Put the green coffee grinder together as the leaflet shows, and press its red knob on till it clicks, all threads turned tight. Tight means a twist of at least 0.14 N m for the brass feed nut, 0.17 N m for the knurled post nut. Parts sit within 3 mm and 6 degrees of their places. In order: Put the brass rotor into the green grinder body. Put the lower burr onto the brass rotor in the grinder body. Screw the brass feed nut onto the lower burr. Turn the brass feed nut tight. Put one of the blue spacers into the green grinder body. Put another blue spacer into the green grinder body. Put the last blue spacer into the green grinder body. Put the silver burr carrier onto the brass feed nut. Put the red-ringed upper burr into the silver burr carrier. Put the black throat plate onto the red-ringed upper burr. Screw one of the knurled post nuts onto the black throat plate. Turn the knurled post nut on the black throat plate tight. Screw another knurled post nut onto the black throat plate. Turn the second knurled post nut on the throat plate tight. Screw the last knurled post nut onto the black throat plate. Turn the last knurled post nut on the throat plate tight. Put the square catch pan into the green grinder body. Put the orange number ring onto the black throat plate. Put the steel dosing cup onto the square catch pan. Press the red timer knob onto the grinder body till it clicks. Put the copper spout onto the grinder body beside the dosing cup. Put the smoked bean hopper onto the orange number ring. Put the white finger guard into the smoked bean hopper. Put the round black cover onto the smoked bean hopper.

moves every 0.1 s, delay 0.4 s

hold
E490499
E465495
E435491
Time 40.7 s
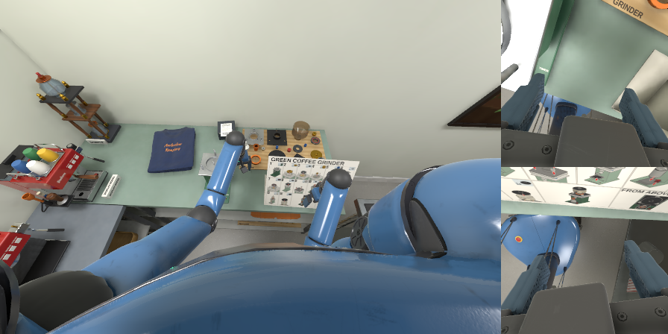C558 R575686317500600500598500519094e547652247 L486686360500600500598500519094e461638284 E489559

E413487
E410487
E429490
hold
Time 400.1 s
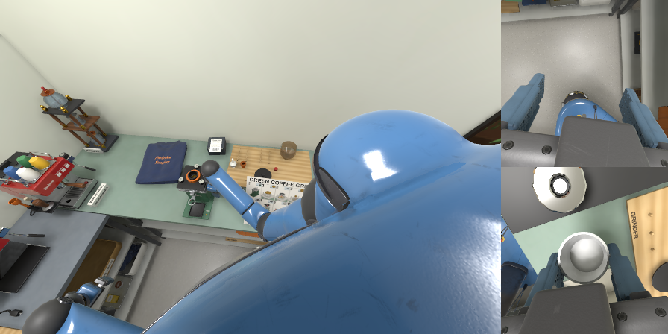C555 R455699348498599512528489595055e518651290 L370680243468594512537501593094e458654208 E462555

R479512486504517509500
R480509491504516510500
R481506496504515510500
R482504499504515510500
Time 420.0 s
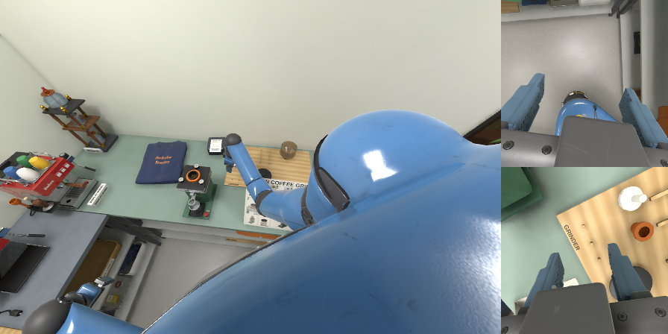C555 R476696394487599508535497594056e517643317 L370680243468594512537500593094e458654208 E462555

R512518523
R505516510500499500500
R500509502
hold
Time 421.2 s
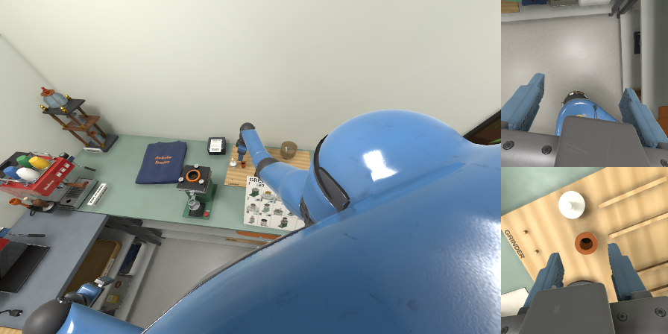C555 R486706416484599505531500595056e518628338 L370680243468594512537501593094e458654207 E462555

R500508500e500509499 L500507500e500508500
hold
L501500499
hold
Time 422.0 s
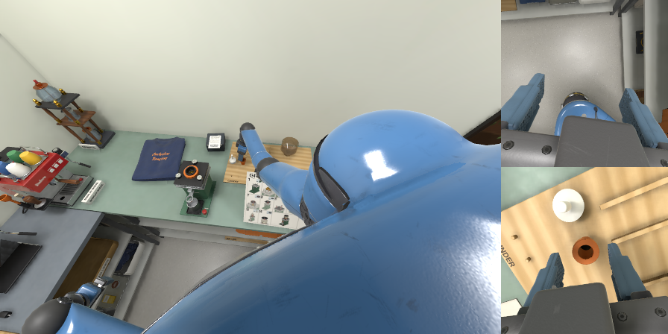C555 R486705416484599505531500595056e518628338 L371680242468594512537501593094e458654208 E462555

R501516499501501500500
R501513500
R500507500
R500503500
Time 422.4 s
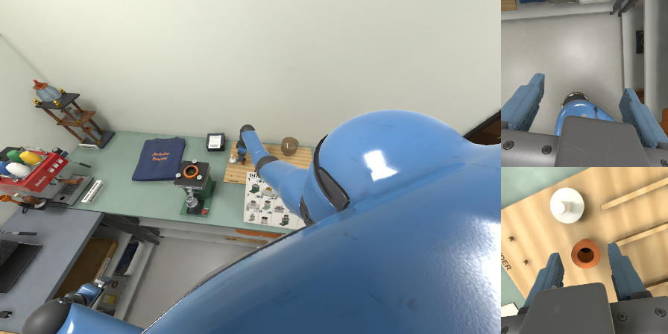C555 R486710416484599505531500595056e517626340 L371680242468594512537501593094e459654207 E462555

hold
hold
R500499500500500500472
hold
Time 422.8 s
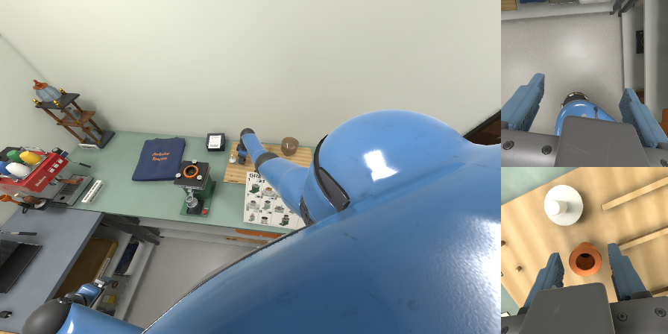C555 R487714416484598506531499595056e517625342 L371680242468594512537501593094e458654207 E462555

hold
hold
hold
hold
R500499500
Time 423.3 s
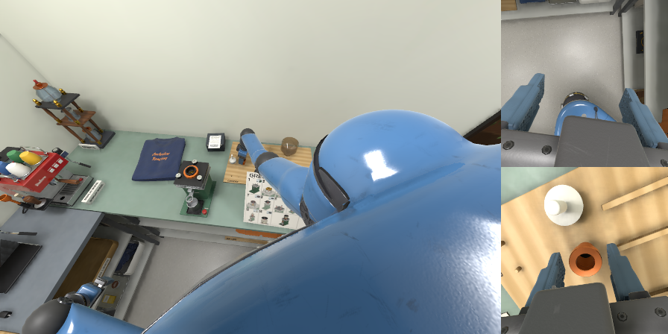C555 R487714416484598506531499595039e517625342 L371680242468594512537501593094e458654207 E462555

R499490499499502500500
R497479497497505501490
R491467491496510501500
R484458485495513501500
R478456479494514501500
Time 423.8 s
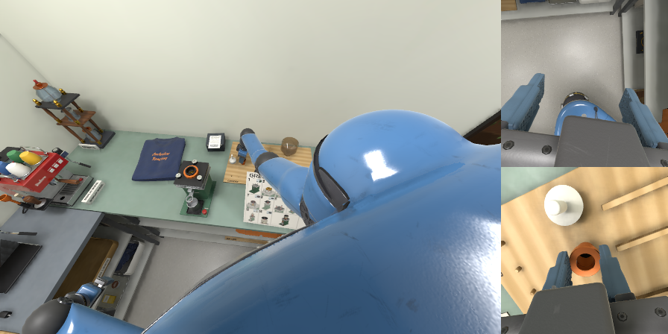C555 R486713415484599506533500595036e517626341 L371680242468594512537501593094e458654207 E462555

R476458475495513502500
R474461472497512503500
R474463470498512503500
R474465468498512503500
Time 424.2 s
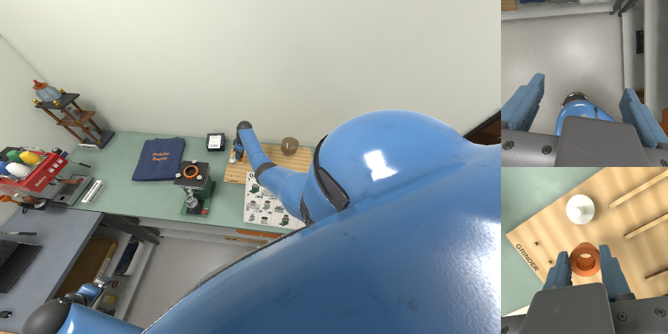C555 R480696410483599502549507587036e516632333 L370680242468594512537501593094e458654207 E462555

R474466466499512503500
R474468465500512504500
R473470464500512504500
R472472463500512504500
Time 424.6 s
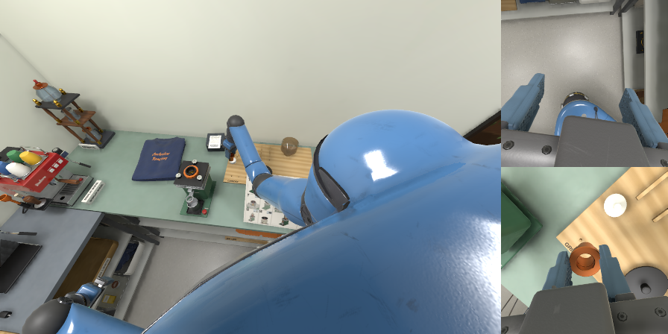C555 R469679396479598502564512576036e514638324 L371680242468594512537501593094e458654207 E462555

R471474462500512504500
R471477461500512504500
R471481460500512503500
R470487459499513502500
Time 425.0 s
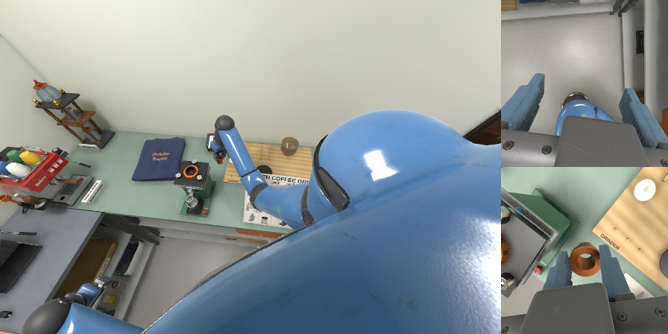C555 R457666380475596508576515563036e511642315 L371680242468594512537501593094e458654207 E462555

R468493458498513501500
R468500459498514499500
R470509460497514497500
R472522465497514494500
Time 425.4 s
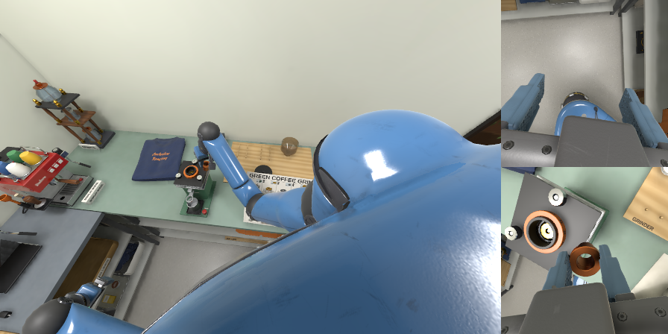C555 R444657363473595513587518547036e507644307 L371680242468594512537501593094e458654207 E462555

R475533473497515492500
R481541482499514491500
R487542490500511491500
R493532496501507494500
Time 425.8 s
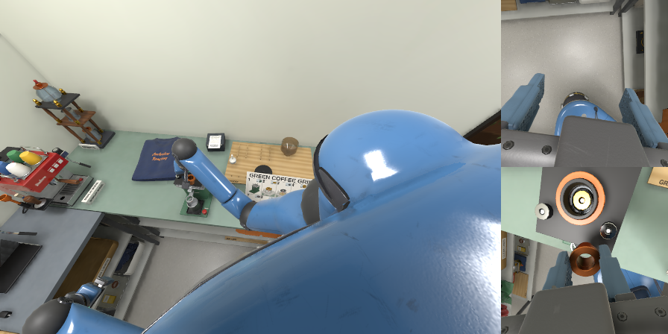C555 R431662345481597515595514526036e501644299 L371680242468594512537501593094e459654208 E462555

R498518499501504497500
R501509500501502499500
R501505501501501499500
hold
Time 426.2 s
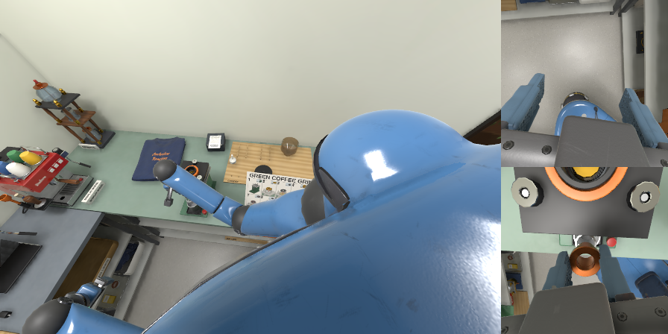C555 R425679340497599516600502509036e496643296 L371680242468594512537501593094e459654207 E462555

R500501500
hold
hold
R500499500
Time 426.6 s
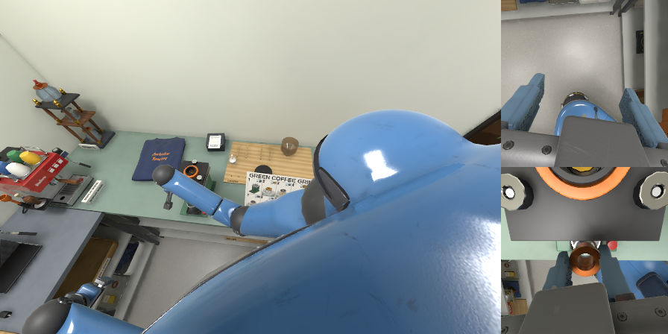C555 R425682340499598518600500507036e495643296 L371680242468594512537501593094e458654207 E462555

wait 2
R500501500
R500503500
R500504500500501499500
R500504499
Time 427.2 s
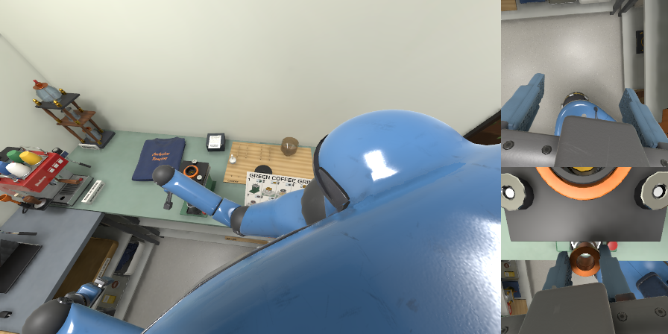C555 R425682340499598518600500507036e496643296 L371680242468594512537501593094e458654207 E462555

R500504499500500500500
R500505500
R500505500
R500503500
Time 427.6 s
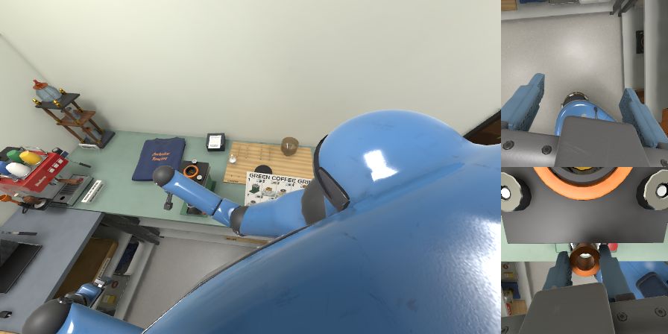C555 R424684340500598518600499506036e495643296 L371680242468594512537501593094e459654207 E462555

hold
R500500500
hold
hold
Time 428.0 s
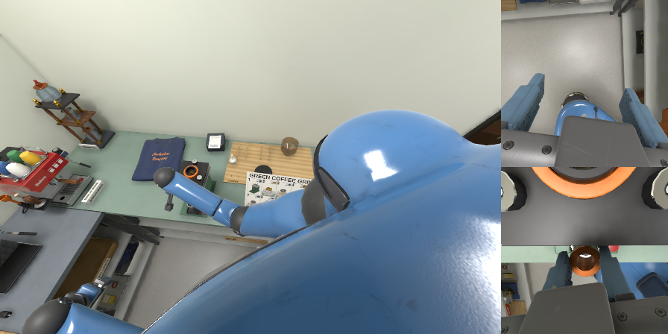C555 R424686340500598518600499507036e496643296 L371680242468594512537501593094e459654207 E462555

R501507500
R501514500
R500513500
R500509500500500500513
R500505499
hold
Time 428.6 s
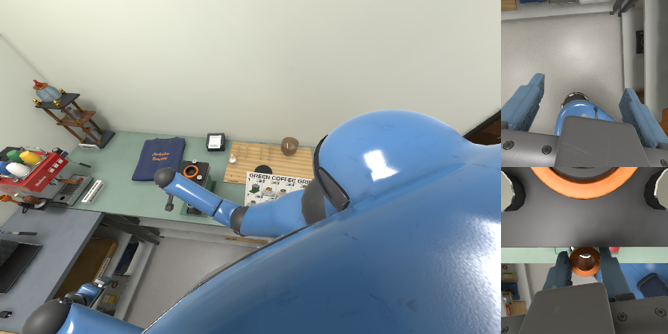C555 R425688340500598518600499506036e496643296 L371680242468594512537501593094e459654207 E462555

hold
R500498500
R500490500
R503481499499499501500
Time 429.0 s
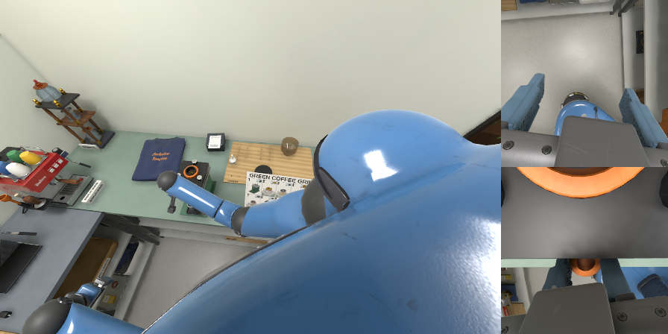C555 R425692340500598518600499506049e496643296 L371680242468594512537501593094e459654207 E462555

R513473495496497502500
R526468492495494502500
R537471494497491503500
R544476499500489504500
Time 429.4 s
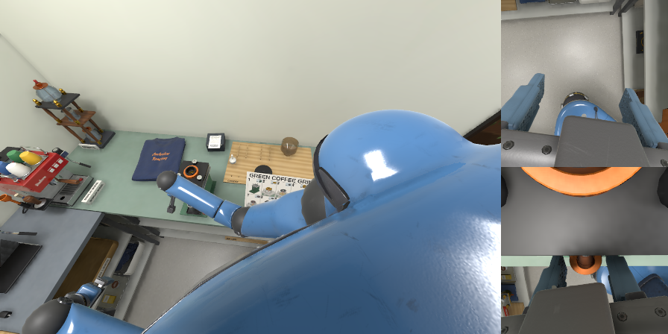C555 R425689340499598517600499507049e497643296 L371680242468594512537501593094e459654207 E462555

R547483507502489504500
R547488515504489504500
R546491521504489503500
R545494526503489501482
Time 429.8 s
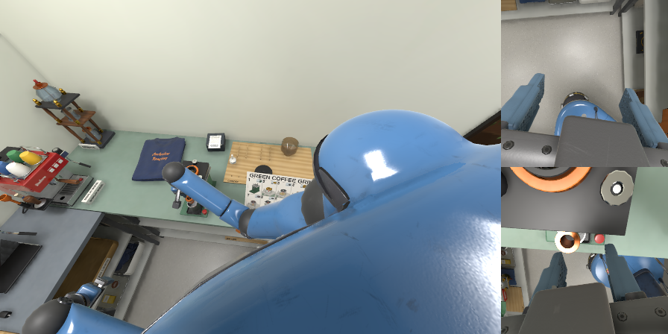C555 R437676337493599512598505518049e508648293 L371680242468594512537500593094e459654208 E462555

R543496530503490499500
R542497531503490499500
R541499533502491498500
R540500534502492498500
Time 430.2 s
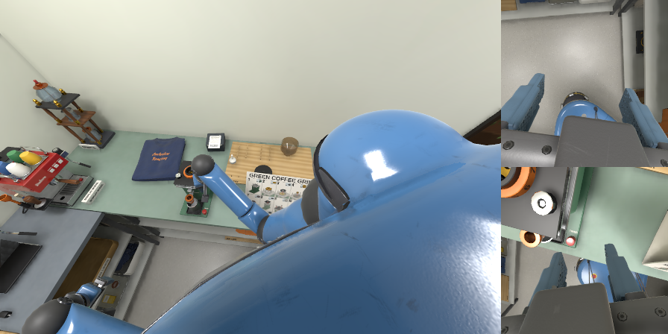C555 R457671345485598515593509535049e521652291 L370680242468594512537500593094e458654208 E462555

R539500534502491497500
R539501535502491497500
R539501535502492497500
R539501535501492497500
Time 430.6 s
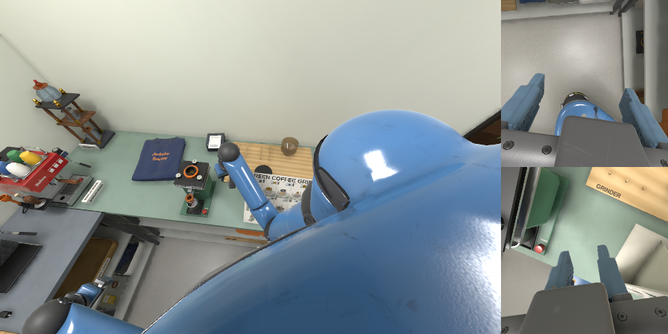C555 R476670359483597516587507548031e525652293 L371680242468594512537500593094e458654208 E462555

R539502535501492497500
R539502535500492496500
R539502534499492496500
R540502533498492496500
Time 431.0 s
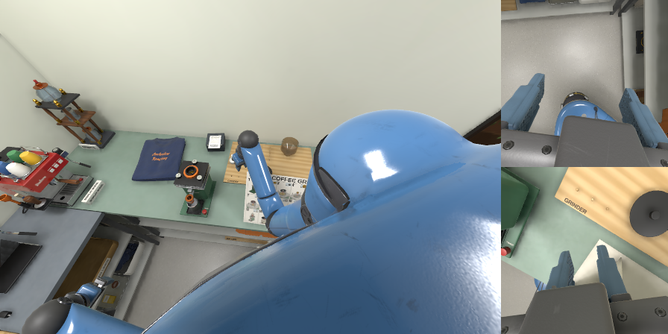C555 R493670374485597516580503560031e527651301 L371680242468594512537500593094e459654207 E462555

R540503532498492496500
R540504532498492496500
R541505532497491495500
R541506531497491495500
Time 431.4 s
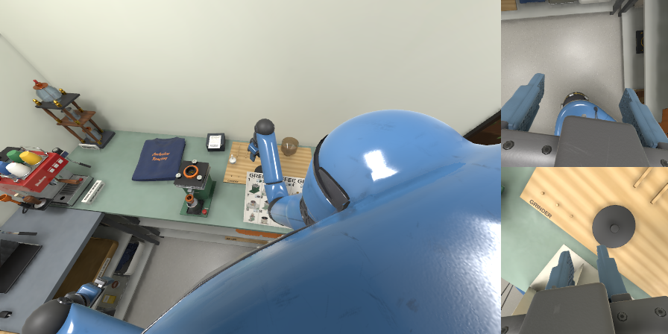C555 R510671390487598513572500570031e530647313 L371680242468594512537500593094e459654207 E462555

R540509530497492496500
R541512529498492496500
R541515528498491497500
R540518527498491497500
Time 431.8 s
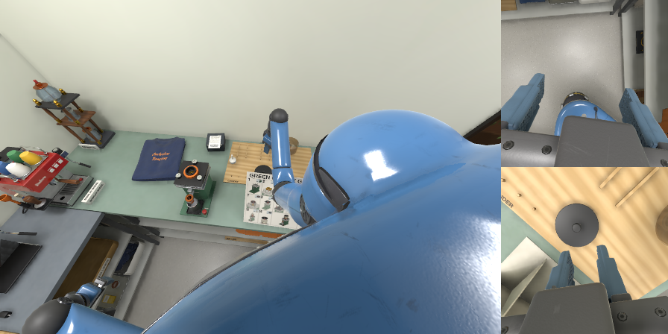C555 R528673404492599507561500579031e535640326 L371680242468594512537500593094e458654207 E462555

R536523524499491496500
R531526520500492497500
R519522512500494498500
R508516505500496498500
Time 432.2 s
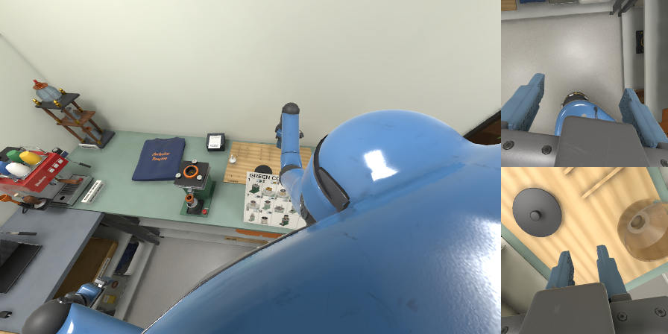C555 R547679417496600501550501586031e542630339 L371680242468594512537500593094e459654207 E462555

R502509502
R500504501
hold
hold
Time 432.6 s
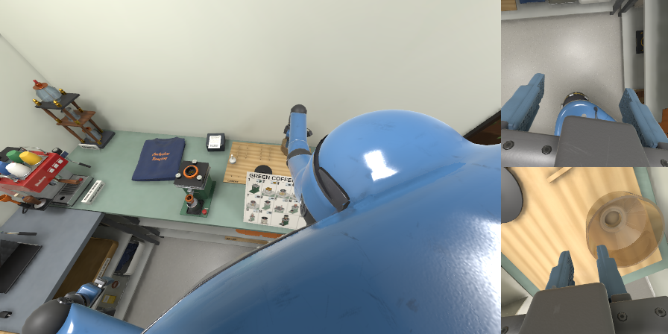C555 R558689424499600499540501591031e546622346 L370680242468594512537501593094e458654207 E462555

hold
R499509501
R499517501500499500500
R499521500
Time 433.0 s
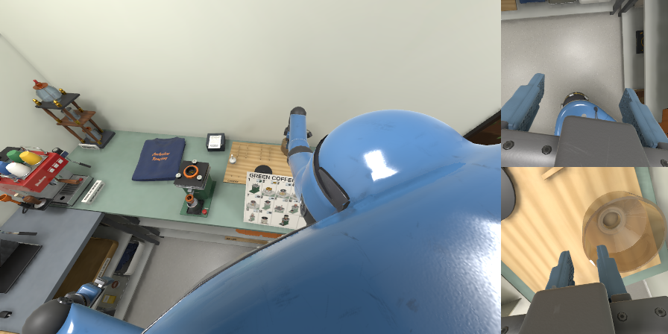C555 R558691424500600500540500592031e546621346 L371680242468594512537501593094e459654208 E462555

R500521500
R500516501
R500511500
R500505500
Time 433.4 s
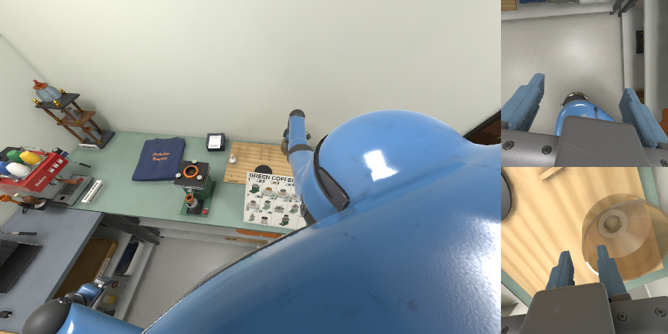C555 R558698425500600500539500592031e546619348 L371680242468594512537501593094e458654207 E462555

hold
hold
R500500500500500500469
hold
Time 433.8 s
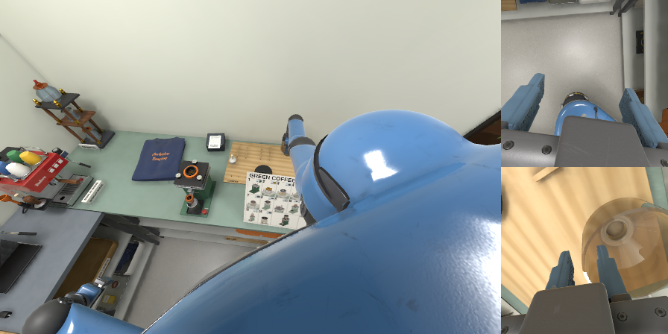C555 R558703425500600500539500592031e547615352 L371680242468594512537501593094e458654207 E462555

hold
hold
hold
hold
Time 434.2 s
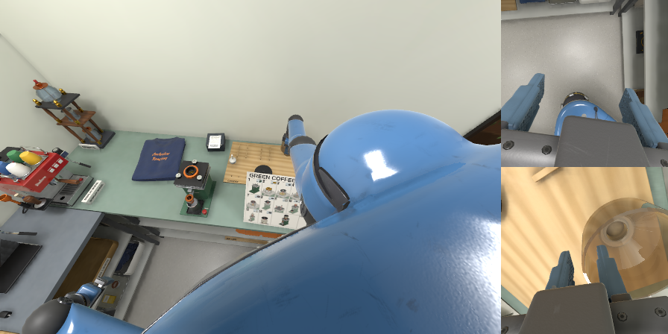C555 R558703425500600500539500592031e547614352 L371680242468594512537501593094e458654207 E462555

hold
R500499500
hold
hold
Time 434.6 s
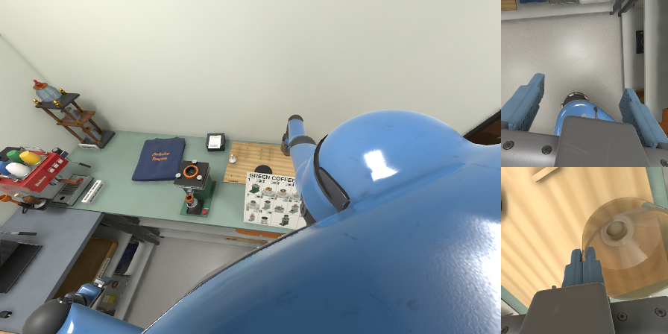C555 R558703425500600500539500592004e547614352 L371680242468594512537501593094e458654207 E462555

R500497500e500501497 L500498500
R500490500e500495497 L500491500e500491500
R500482500e500487497 L500483500e500483500
R500478500e500483497 L500479499e499480500
R500479499e500484497 L500479499e499480500
R500482500e500480500 L500483499e501480500
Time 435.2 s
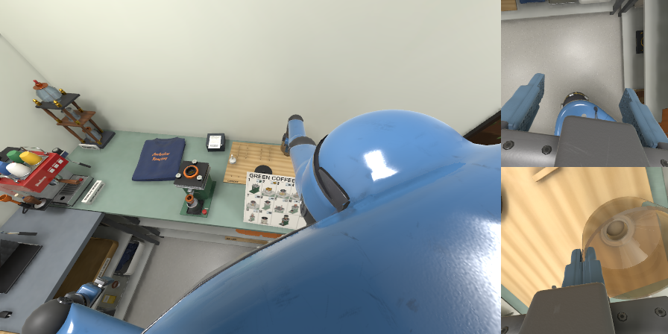C555 R558703425500600499539500592004e547615351 L371680242468594512537501593094e458654207 E462555

R500490500e500484502 L500491500e501487499
Re500495501
hold
R500499501501500500500
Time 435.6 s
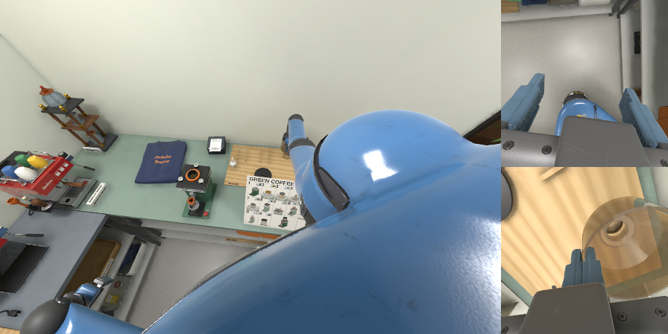C555 R558703425500600500539500592004e547615351 L370679242468594512537501593094e458654208 E462555

hold
hold
R492496497500502500500
R481491494501505500500
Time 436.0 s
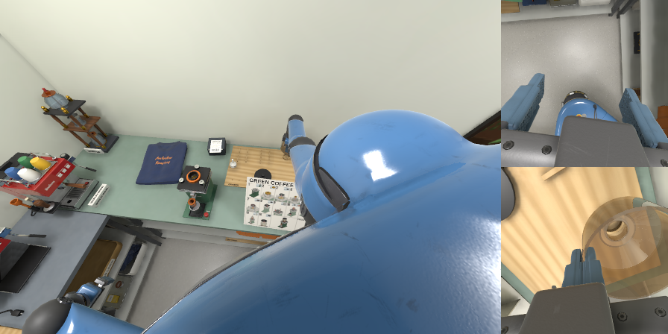C555 R558703425500600500539500592004e547616351 L371680242468594512537501593094e458654207 E462555

R468486489502507501500
R458482485502509502500
R452479483501510502500
R451479482501511502500
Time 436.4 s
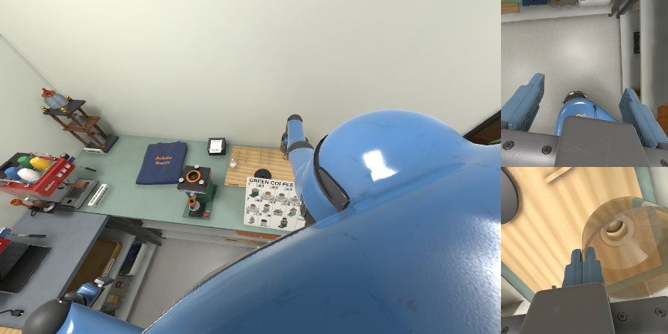C555 R554701423500600501542499591004e544622346 L370680242468594512537501593094e458654207 E462555

R452480483501511502500
R452480484501511503500
R452480484501511503500
R452481483501511502500
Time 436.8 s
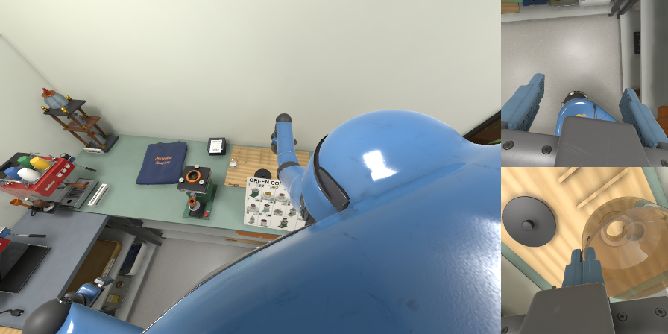C555 R534693416498600504556498583004e536634334 L371680243468594512537501593094e458654208 E462555

R451481482501510502500
R451481482501510503500
R451482483500511503500
R451482483500511502500
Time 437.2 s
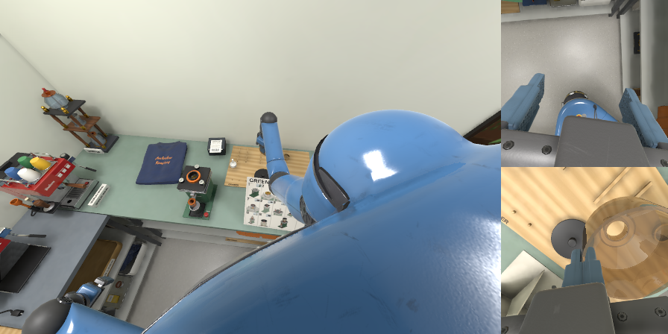C555 R513684409496600506569499572004e528639327 L370680242468594512537501593094e458654207 E462555

R452482483500510502500
R452483482500510503500
R452483482500510503500
R452483481500510502500
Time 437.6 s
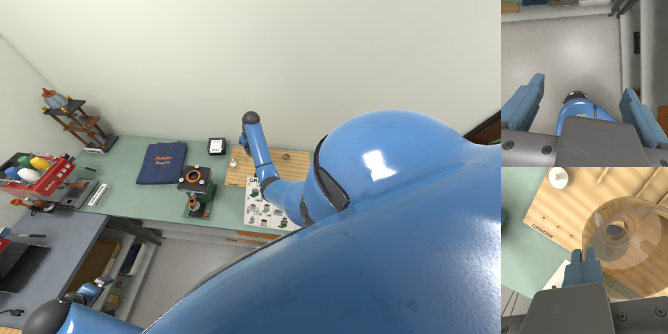C555 R491676401493599508580500560004e520640323 L371680243468594512537501593094e458654208 E462555

R452484480500511502500
R452484481500511502500
R452484480499510502500
R452484480499510501500
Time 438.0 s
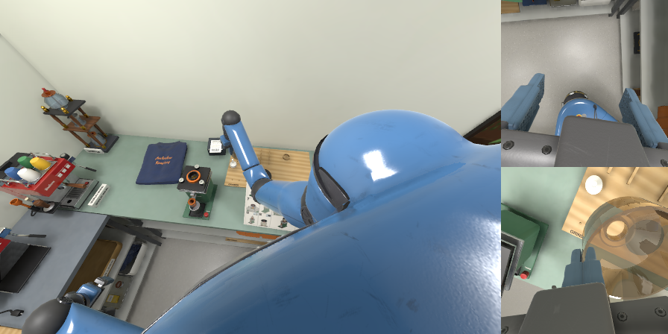C555 R470669392492599509588503547004e511639321 L371680242468594512537501593094e458654207 E462555

R453484480499511501500
R453484479498511501500
R453485477497511500500
R454485476497511500500
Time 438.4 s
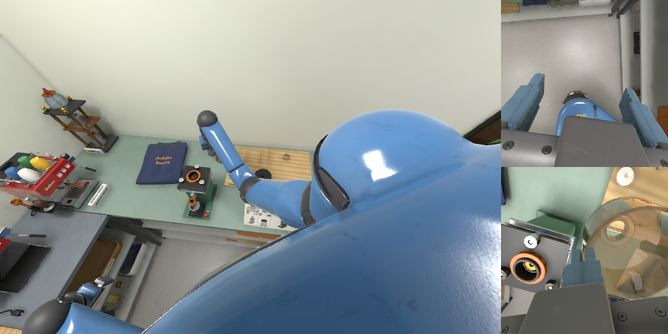C555 R448662383491599510595505531004e500635321 L371680243468594512537501593094e458654207 E462555

R457489475496511498500
R460493474495512496500
R472499481495510496500
R487506490497506497500
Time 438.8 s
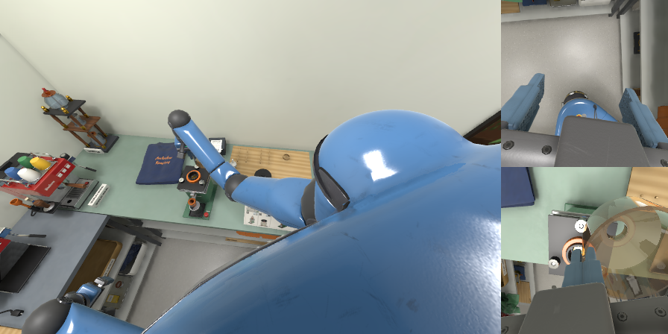C555 R427655373492599508599506514004e487627320 L371680242468594512537501593094e458654207 E462555

R497507497498503498500
R500504499
R500502500499500500500
hold
